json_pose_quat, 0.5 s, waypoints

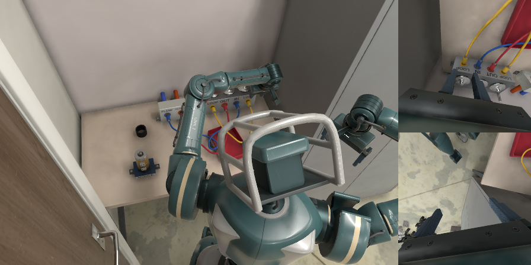R 302 -203 316, 9 -5 -99, 57 82 1, 110. L 617 88 159, 35 20 -92, -49 87 0, 34. Base. Camera -319 84 1107, 57 16 -81, 27 -96 1
{"right": {"position": [0.302, -0.203, 0.316], "rotation": [0.050, 0.297, 0.953, -0.012], "gripper": 0.110}, "left": {"position": [0.617, 0.088, 0.159], "rotation": [0.197, -0.247, 0.947, 0.053], "gripper": 0.034}, "base": [0.000, 0.000, 0.000]}

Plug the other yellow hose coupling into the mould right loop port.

{"right": {"position": [0.302, -0.202, 0.317]}, "left": {"position": [0.607, 0.081, 0.183], "rotation": [0.195, -0.247, 0.948, 0.055]}}
